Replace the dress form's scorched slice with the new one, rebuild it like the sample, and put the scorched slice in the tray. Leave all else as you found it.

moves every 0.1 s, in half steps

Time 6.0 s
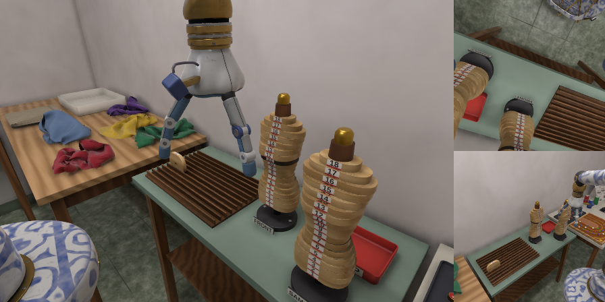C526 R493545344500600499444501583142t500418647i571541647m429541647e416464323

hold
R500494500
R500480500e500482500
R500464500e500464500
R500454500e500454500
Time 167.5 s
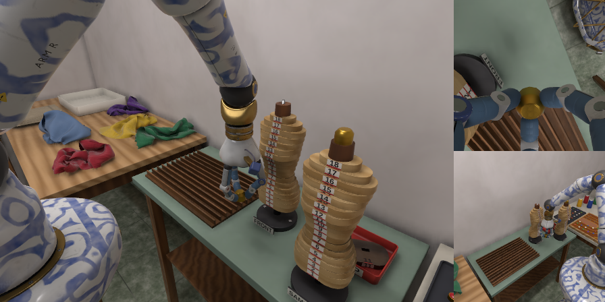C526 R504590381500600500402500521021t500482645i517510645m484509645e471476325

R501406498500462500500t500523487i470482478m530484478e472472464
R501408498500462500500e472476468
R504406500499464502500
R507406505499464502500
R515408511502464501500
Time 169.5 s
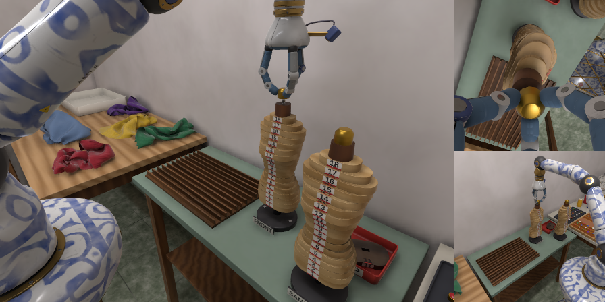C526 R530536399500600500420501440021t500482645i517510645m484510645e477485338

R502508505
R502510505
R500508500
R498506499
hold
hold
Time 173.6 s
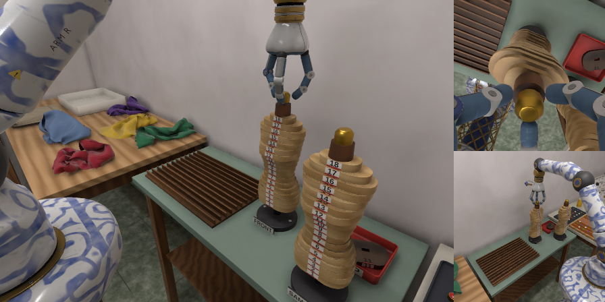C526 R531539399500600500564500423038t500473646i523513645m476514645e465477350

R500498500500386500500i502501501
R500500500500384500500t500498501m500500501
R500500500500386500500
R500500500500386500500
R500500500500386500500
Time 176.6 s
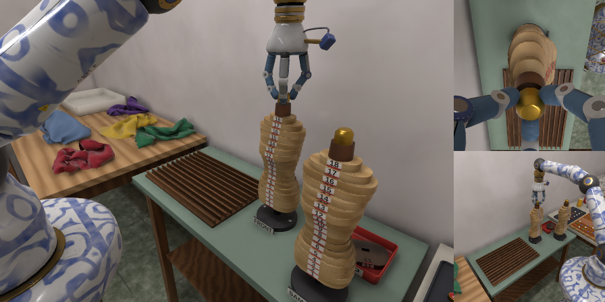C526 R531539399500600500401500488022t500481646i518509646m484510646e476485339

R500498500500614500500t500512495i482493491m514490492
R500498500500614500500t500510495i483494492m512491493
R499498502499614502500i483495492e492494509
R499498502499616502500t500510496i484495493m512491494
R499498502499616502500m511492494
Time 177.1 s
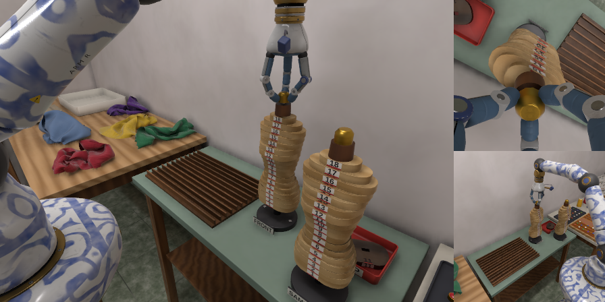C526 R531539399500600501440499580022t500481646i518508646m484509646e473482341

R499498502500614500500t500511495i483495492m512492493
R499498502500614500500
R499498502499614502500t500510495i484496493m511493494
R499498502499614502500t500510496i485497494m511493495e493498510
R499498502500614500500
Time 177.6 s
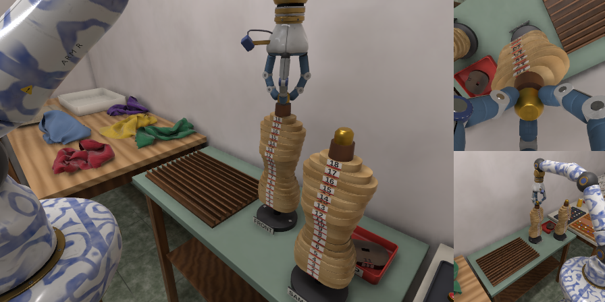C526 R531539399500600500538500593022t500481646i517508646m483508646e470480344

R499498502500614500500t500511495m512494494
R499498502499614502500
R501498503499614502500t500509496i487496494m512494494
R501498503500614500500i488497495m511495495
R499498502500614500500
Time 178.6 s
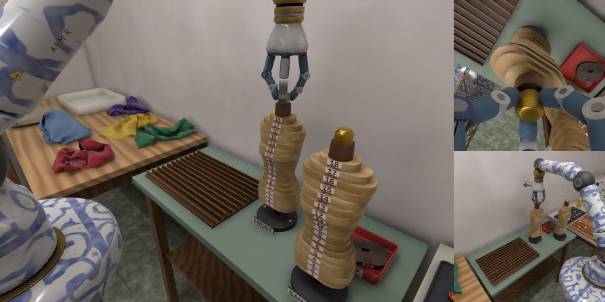C526 R530539399500600500564500423022t500481646i516510646m482509646e465478350

R500498500500616500500
R500498500500614500500t500506497i492497496m509496496
R500498500500614500500t500502499i497499499m503498499
R500498500500598500500t500499500i499500500m499500500
R500498500500522500500t500498500i500501500m498500500
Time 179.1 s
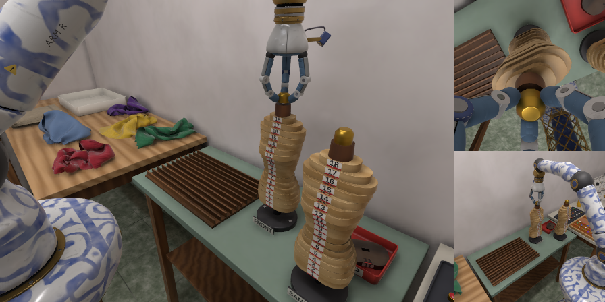C526 R531539399500600500469500405024t500481646i518511647m482511646e462477354

R500500500500440500500t500498500i501501500m498500500
R500500500500396500500t500497500i501501499m498501500
R500500500500384500500t500494500i506502499m495503500
R500500500500384500500t500492500i508503499m494504500e513502481
R500500500503384499500i507503500m496503500
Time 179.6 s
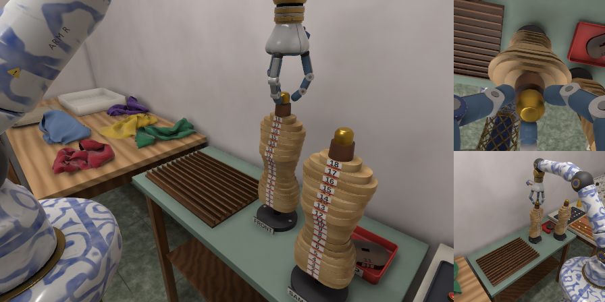C526 R530539399500600500547500412035t500475646i522513646m477513647e465477351

R501500498503386499500m498502500
R498500499500386500500
R499500502500386500500
R500500500500386500500
R501500498501386498500
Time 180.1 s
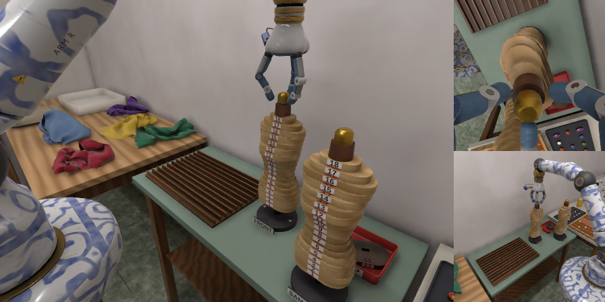C526 R531539399500600500600500495042t500471646i526515646m475514647e467478348

R500500500501386498500
R500498500500386500500
R500498500500386500500e515510485
R500500500500386500500
R498500499500386500500
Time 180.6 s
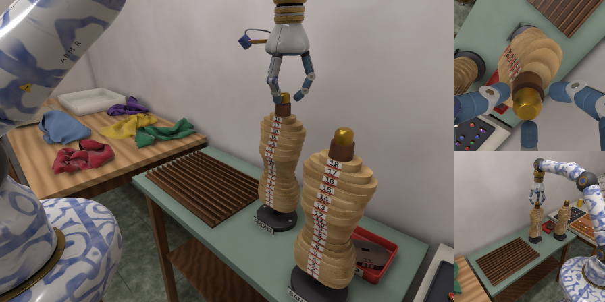C526 R531539399500600500555500584042t500471646i526515646m475514647e470480345

R500500500500386500500
R500500500501386498500
R500500500501386498500
R498500499500386500500
R500500500500386500500
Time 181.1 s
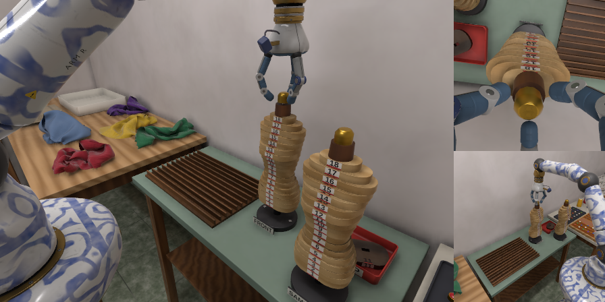C526 R530539399500600500456500590042t500471646i526515646m475514647e472481342

R500500500500386500500e516514488
R500498500500384500500
R500500500501386498500
R500500500501386498500
R498500499500386500500t500502500i498499500m502499500
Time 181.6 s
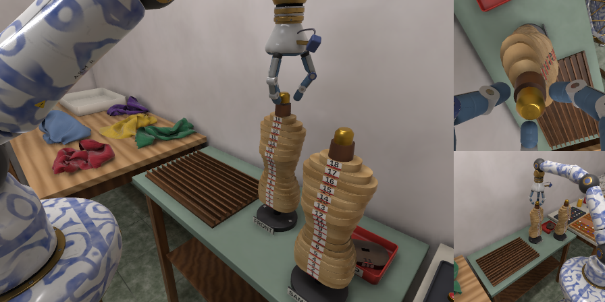C526 R530539399500600500400500507042t500471646i526515646m475514647e476484339

R500500500500388500500t500507500i493496500m507496500
R500500500500394500500t500503500i498499500m502499500
R501500498500432500500t500510497i487492495m514492495
R500498500500472500500t500501500i499499500m502499500
Rt500503501i498498501m503498501
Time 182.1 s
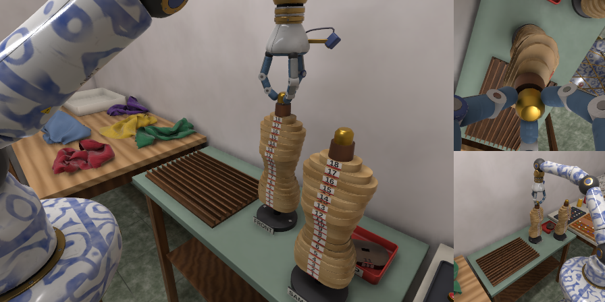C526 R531539399500600500420500440025t500479645i518511645m482510645e478486338

Rt500499501i499500500m501500500
R500500500500508500500t500515493i479488489m521488488
R500500500500548500500t500529482i464479472m536479471
R500500500500588500500t500526484i467481474m533481473e495494502
R500498500500610500500i467482475m532481474
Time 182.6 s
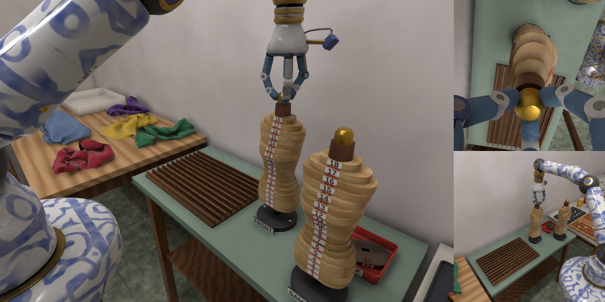C526 R530539399500600500405500468020t500482644i517509645m486510645e477485338

R500496500500616500500t500526484i465482473m532479473
R500496500500614500500
R500496500500614500500i466483474m531480474
R500496500500616500500
R500496500500616500500t500525485i467484475m530480475e492492509
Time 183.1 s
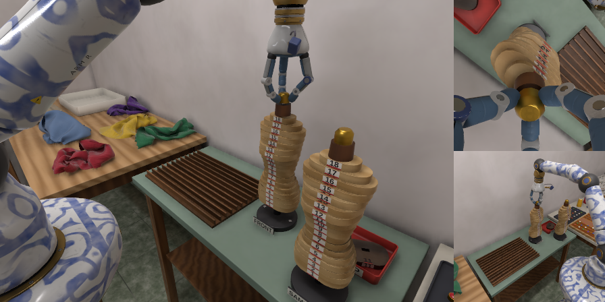C526 R531540399500600501424500566020t500482644i517508645m486509645e474482341

R500496500500614500500
R499496502499614502500
R499496502497614501500
R499496502498614499500
R499496502500614500500i467485476m530481476
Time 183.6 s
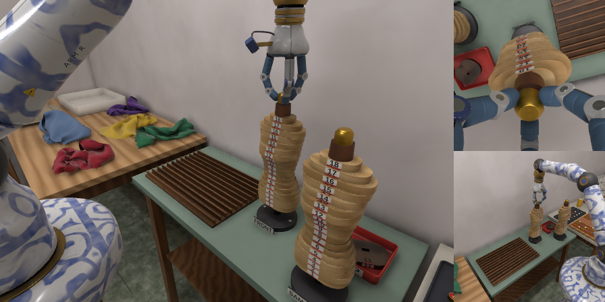C526 R531540399500600500518500598020t500481645i517508645m485509645e471480344

R499496502500614500500
R499496502499614502500e493496510
R499496502499616502500
R499496502500616500500
R499496502500614500500
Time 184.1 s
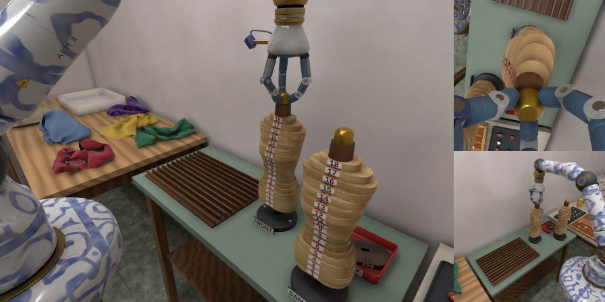C526 R531540399500600500594500534020t500481645i516509645m485508645e468478346

R499496502500614500500t500525485i469485477m530481476
R499496502499614502500
R499496502499614502500
R501496503500614500500e494502508
R501496503500616500500
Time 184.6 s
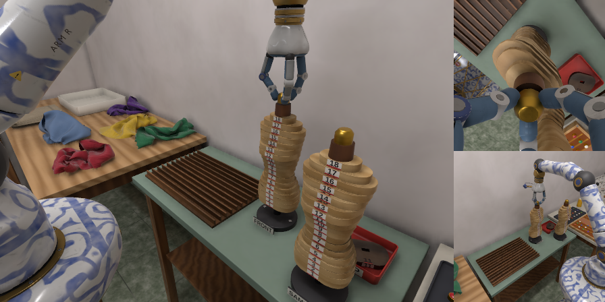C526 R531540399500600500578500437020t500482645i515510644m484508645e465477350

R499496502500614500500
R499496502500614500500
R499496502500616500500t500519490i477486484m525486483
R501496503502614501500t500507497i491495496m509495496
R501496503500600500500t500499500i500499500m500500501
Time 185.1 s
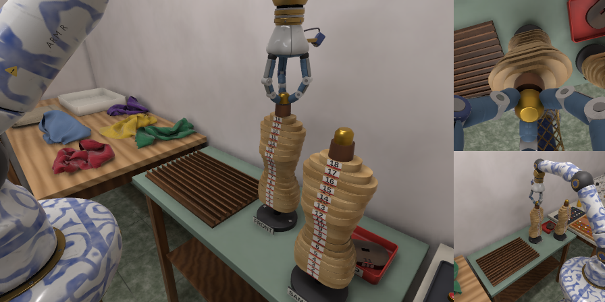C526 R531540399500600500486500401021t500482645i515511645m483509645e463477353

R499498502500524500500t500498500i501500500m499500500
R499500502500440500500t500498500i501500500
R500500500500394500500t500498500i501500499m499500499
R500500500500384500500t500494500i504501499m495503499
R500500500501384498500t500494501i507502500m494505500
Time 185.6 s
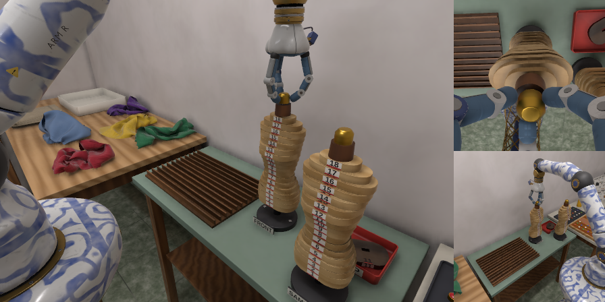C526 R530539400500600500528500404029t500478645i518512645m479510646e464477352

R501500498501386498500t500494501m494506500e513500481
R501500498500386500500t500496501i505502501m497503501
R500500500500386500500t500497501
R499500502500386500500i501501501
R498500499500386500500
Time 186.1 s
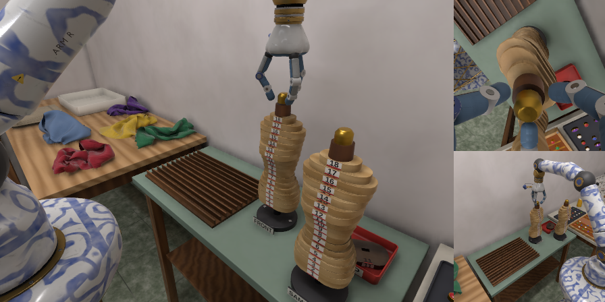C526 R531539400500600500597500475042t500471646i525515646m474515646e466478349

R500500500500386500500
R500500500500386500500
R500500500500386500500
R501500498500386500500e514506482
R500500500500386500500
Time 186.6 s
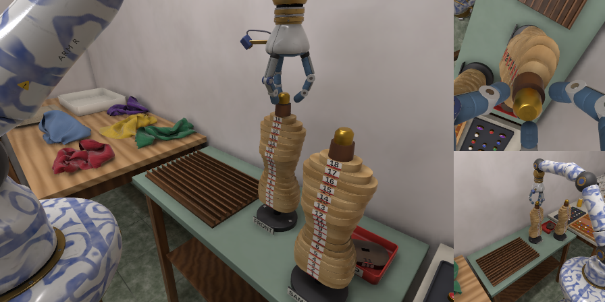C526 R531539399500600500571500571043t500471646i525515646m474515646e469479345

R500500500502386501500
R498500499502386501500
R498498499501386498500
R500498500501388498500
R500500500500386500500
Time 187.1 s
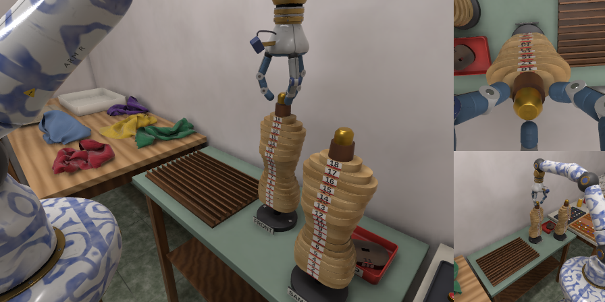C526 R530539399500600500475500597043t500471646i525515646m474515646e472480342

R500500500500386500500e516514488
R500500500501386498500
R500500500501386498500
R500500500500386500500
R500498500500386500500
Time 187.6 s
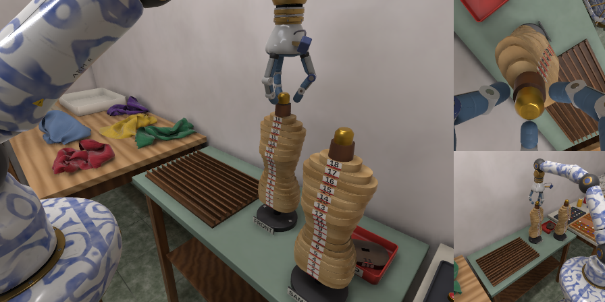C526 R530539399500600500404500528043t500471646i525515646m474515646e475483340

R500500500500386500500t500502500i498498500m502499500
R500500500501386498500t500508500i493496500m507496500
R500500500501394498500t500503499i496497499m504498499
R498500499500432500500t500516493i480488490m520489490
Rt500503500i498498500m502499500
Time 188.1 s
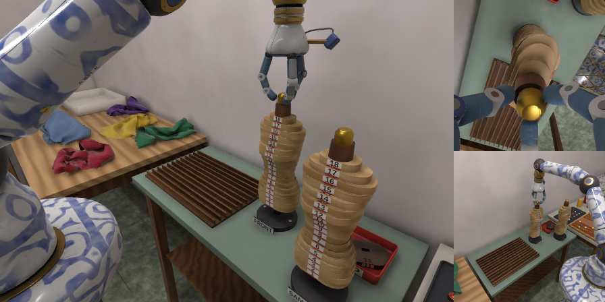C526 R530540399500600500419500442027t500478645i519511645m482511645e478486338

R500498500i503502502m500500502
Rt500506498i488494495m510495496
R500500500500508500500t500522487i470483479m528484480
R500500500500546500500t500530481i462478469m536479470e500500500
R500498500500588500500t500526484i465480472m534480473
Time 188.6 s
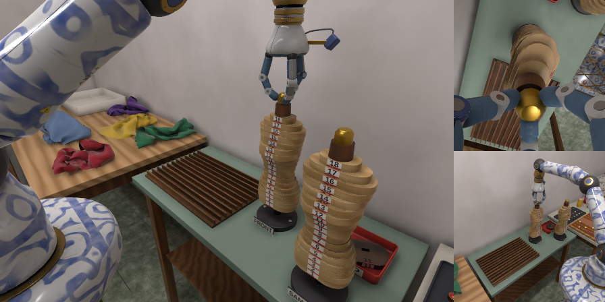C526 R531540399500600500413500451020t500482644i517509645m484509644e478486338

R500498500500610500500t500527483i463480469m535480471
R500496500500614500500t500529481i461479466m537479468
R500496500500614500500i461479467m536479468
R499496502500614500500t500528482i462480468m535479469
R497496501500614500500m535479470
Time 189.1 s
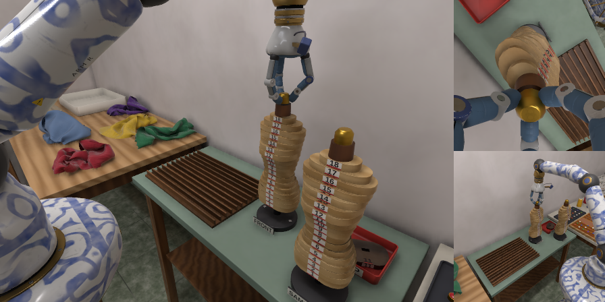C526 R531540399500600500412500548020t500482644i517508645m485509644e474483340

R499496502500614500500e492494508
R499496502499614502500t500528483i463481470m534480471
R499496502502614501500
R499496502500614500500
R499496502500616500500
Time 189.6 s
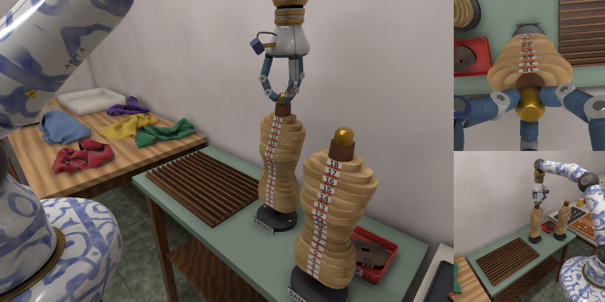C526 R531540399500600500497500600020t500482644i517508645m485508644e472480343

R498496504500614500500
R498496504500614500500t500527483i464482471m533481472
R499496502500614500500
R501496503500616500500t500527484i465483473m533482474
R501496503500614500500e492498508
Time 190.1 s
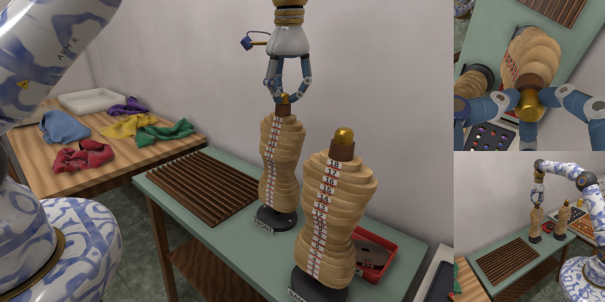C526 R530540399500600500585500553020t500482644i516509645m484508644e468479346

R501496503500614500500m534482473
R501496503500614500500t500526484
R501496503500614500500i467481474m534483473
R501496503500614500500
R501496503500614500500t500525485i468481475m534484474
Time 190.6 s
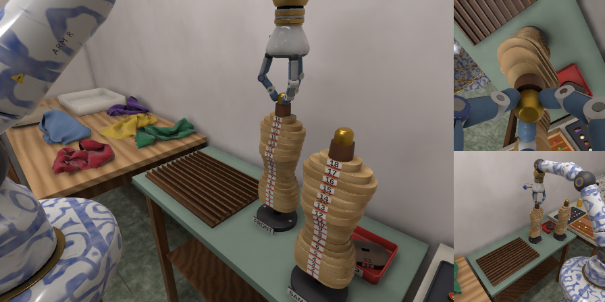C526 R530540399500600500589501455020t500482644i515509644m483507645e466478349

R501496503498614499500
R499496502498614499500
R502496501500614500500
R502496501500614500500t500519490i475485483m527487482
R502496501500614500500t500507497i490495495m510495495e494502508
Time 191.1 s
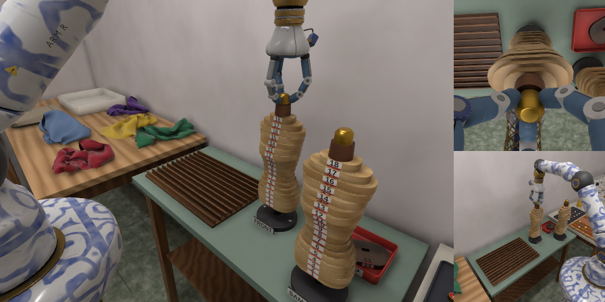C526 R530540399500600500506500400020t500482644i516510645m483508645e463477353

R499496502500598500500t500499500i499500500m500499500
R500498500500522500500t500498500i501500500m499500500
R500500500500438500500t500498500i501500500m499500500
R500500500500394500500t500498500i501500499m499500499
R500500500500386500500t500494500i505502499m496504499
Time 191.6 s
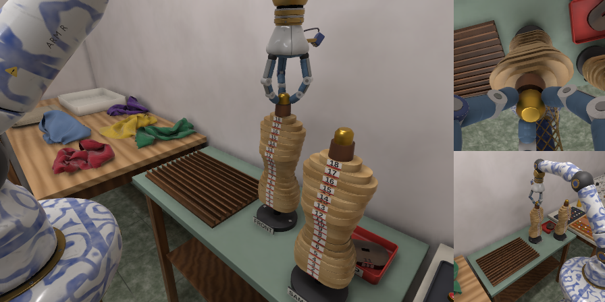C526 R530540399500600501508501400026t500480645i518512646m480509646e463477352

R500500500500386500500t500493501i507503500m494505500
R500500500501386498500t500494501i507503501m494506501
R500500500501384498500t500496501m497503501
R498500499500384500500t500497501e514502482
R500500500500384500500i501500501
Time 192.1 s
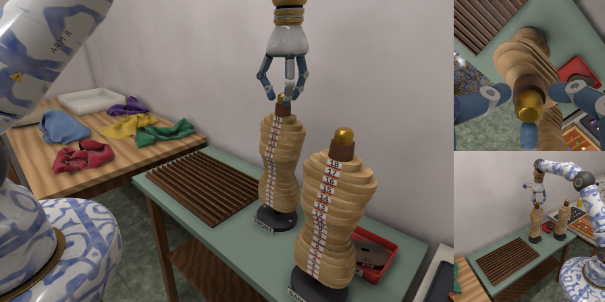C526 R530540400500600500590500457042t500472646i525515646m474514646e466478349

R501500498500384500500
R500500500501384498500m500500501
R500500500501384498500
R501500498500386500500
R500500500500386500500
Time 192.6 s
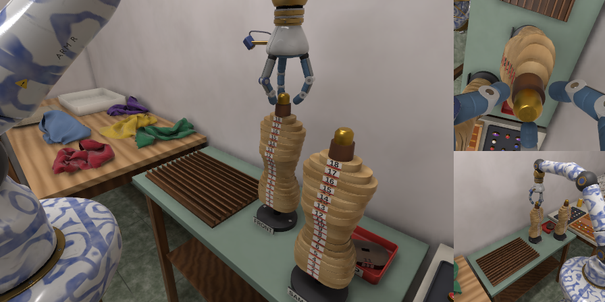C526 R531540399500600500583500556043t500471646i526515647m474515647e469479346

R499500502500384500500
R498500499500384500500
R501500498500386500500e515512485
R500500500500384500500t500502501i497499500m503498500
R500500500501386498500t500508501i492496500m505497500
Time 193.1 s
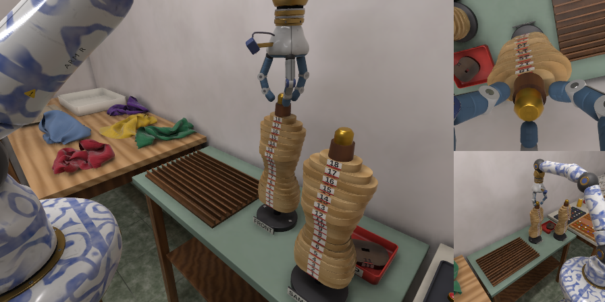C526 R531540399500600500493500600042t500471646i525515647m475514647e472481343

R500500500501392498500t500510500i495497500m505497500
R500498500500432500500t500506500i495497500m505497500
R500498500500474500500t500504500i496497500m505497500
Rt500507497i491495496m508496496
Rt500515493i483490490m517491490
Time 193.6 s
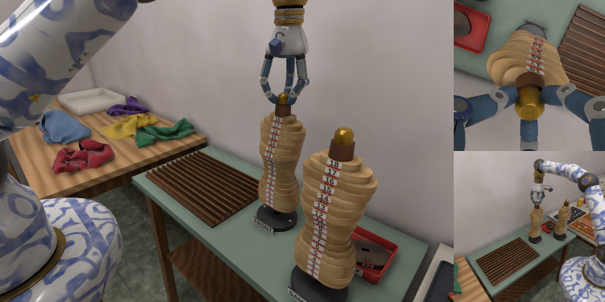C526 R531540399500600500444500583025t500479647i518510647m483510646e473482341

R500500500500508500500t500514493i485491491m514492491
R499498502500546500500t500517491i480488488m518490489
R499498502500590500500t500523487i473484481m524486483
R499498502500612500500t500525485i471482478m526485481
R497496501500614500500m527485480e492494508
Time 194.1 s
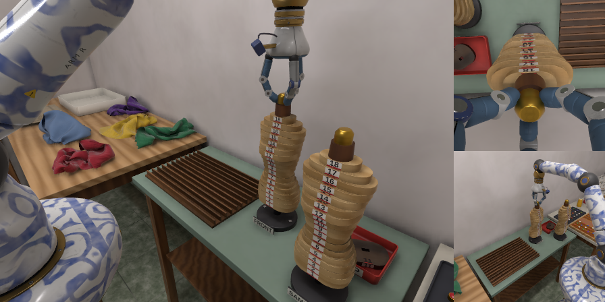C526 R531541399500600500494500600020t500482646i516510645m485508644e471480343

R499496502502614501500i471482478m527486481
R499496502502612501500t500525485m528486480
R498496504500592500500
R498496504500570500500
R498496504500558500500
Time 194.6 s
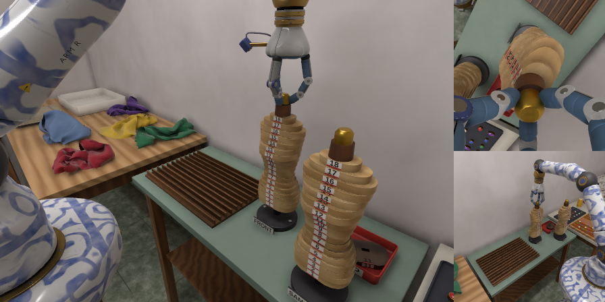C526 R531541399500600500573500568019t500482645i516510645m485507644e469479345

R498496504500554500500
R498496504500554500500i471481477
R498496504501554498500
R500496504501556498500
R500496504500556500500
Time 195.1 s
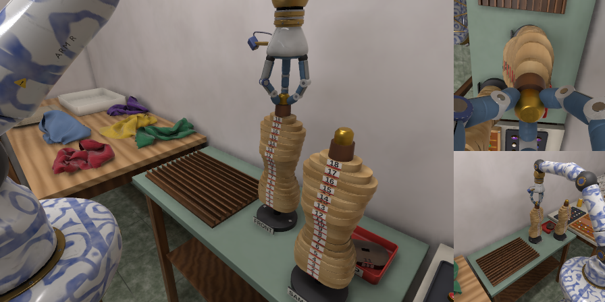C526 R530541399500600500597500525019t500482645i515510645m485507644e468478347

R500496504502556501500i472480478m528487480
R500496504500554500500
R500496504500554500500
R500496504500556500500
R500496504501556498500
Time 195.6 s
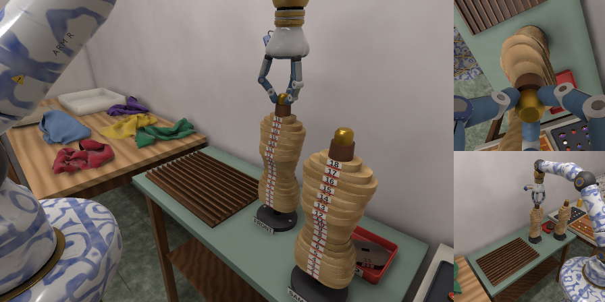C526 R530541399499600500597501475020t500482645i517507645m486511644e466478349

R500496504501554498500i470485478m526482480
R500496504500554500500
R501494503500556500500i468489479m523478480
R501494503500556500500i467492479m522476480e499500502
R501494503500552500500i467493479m521474480
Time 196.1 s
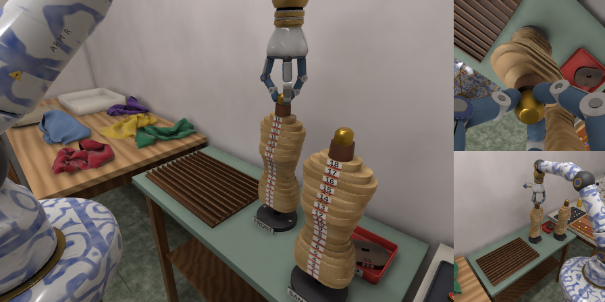C526 R530541399500600500573500432019t500483645i518502644m489515644e465478350

R501494503500540500500
R501494503501528498500i467495479m520472479
R500500500500494500500
Ri466497479m519470479
hold
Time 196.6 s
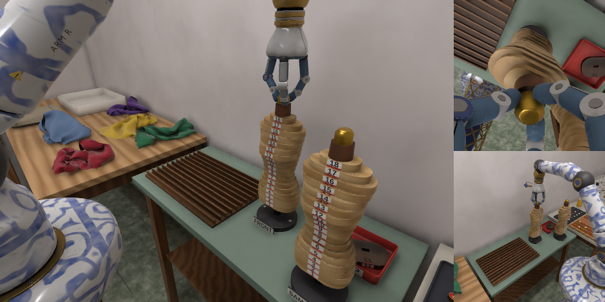C526 R530541399499600500564501424019t500483645i517503644m488514644e465478350

Rt501524486i466498480m519469479
hold
R498498499500504500500
R498498499500512500500t501524486i465499480m519468478
R498500499500520500500
R498500499500518500500t501524485i465501479m518466477
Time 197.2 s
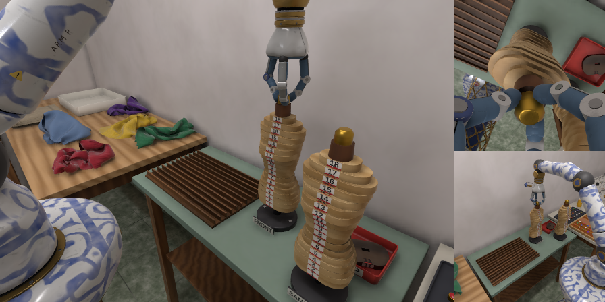C526 R530541399499600500560500420019t500483645i517503644m488514644e465478351

R498498499500512500500t501518491i473497486m517475484
Rt500505498i492499497m505493497
R498496499t500499500i500501500m499500500
Rt500499500i500502500
R499486502t500498500i500502500m497499500
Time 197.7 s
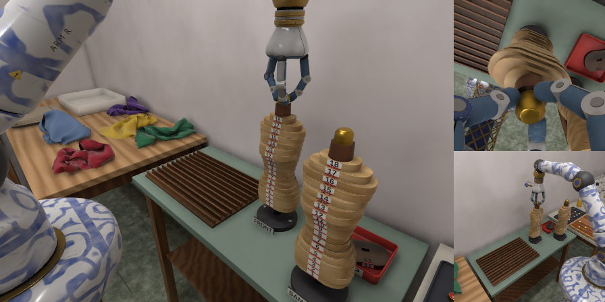C526 R530541399499600500556501417024t500481645i520503645m487517645e465478351

R494448504t500498500i500502500m497499500
R484418512t500493500i505506500m493500500
R459428534t500487501i510511501m486503501
R437456558t500485501i512513501m484504501
R423476571t500488501m488503501
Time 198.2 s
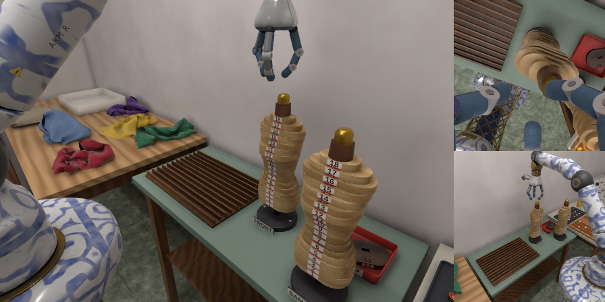C526 R523526406500600500555500417046t500469646i527513646m474518646e461476354

R419486574m493501501
R420490572i503503501
R418488571
R418488571
R420490572
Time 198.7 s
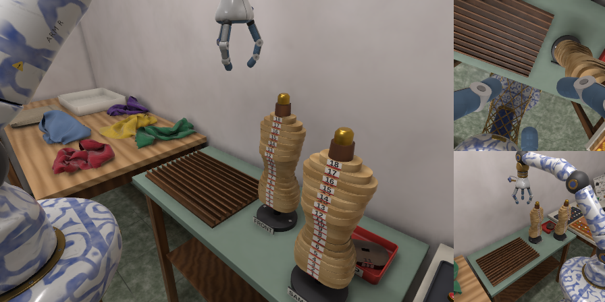C526 R502523425500600500555500417059t500462647i533519647m468519647e452474362

R422490573
R420490572
R420488572
R421490570
R426490568
